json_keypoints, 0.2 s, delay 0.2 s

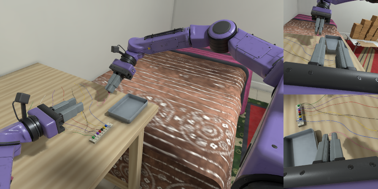R 654 -94 68, 0 79 -61, 100 0 0, 7. L 604 98 115, 0 -100 0, -100 0 0, 26. Camera 150 371 486, 50 -67 -54, -78 -62 5
{"right": {"points": [654.6, -188.4, 141.3, 640.8, -93.6, 67.8, 667.6, -93.4, 67.8]}, "left": {"points": [603.3, 218.3, 114.7, 580.8, 98.3, 114.7, 626.7, 98.4, 114.5]}}

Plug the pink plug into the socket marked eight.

{"right": {"points": [627.6, -146.2, 126.0, 615.0, -32.5, 87.8, 639.2, -32.4, 87.8]}, "left": {"points": [602.8, 212.5, 112.1, 580.3, 92.5, 111.9, 626.2, 92.6, 111.8]}}
